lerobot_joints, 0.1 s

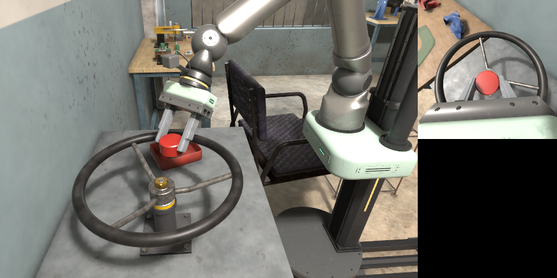R joints -33 26 -10 95 43 30 122, 605 338 256, 39 49 -78, 78 -63 0, 50. Torso joints 486. Base. Camera 566 852 589, -6 -84 -54, -100 8 0
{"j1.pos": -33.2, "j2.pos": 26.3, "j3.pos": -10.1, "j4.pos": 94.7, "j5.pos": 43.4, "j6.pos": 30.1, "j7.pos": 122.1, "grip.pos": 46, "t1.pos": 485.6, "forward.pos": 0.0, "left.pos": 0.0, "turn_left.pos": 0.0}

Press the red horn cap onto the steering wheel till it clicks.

{"j1.pos": -32.3, "j2.pos": 32.4, "j3.pos": -8.1, "j4.pos": 90.1, "j5.pos": 45.3, "j6.pos": 28.2, "j7.pos": 120.2, "grip.pos": 37, "t1.pos": 485.7, "forward.pos": -0.2, "left.pos": 0.0, "turn_left.pos": 0.0}
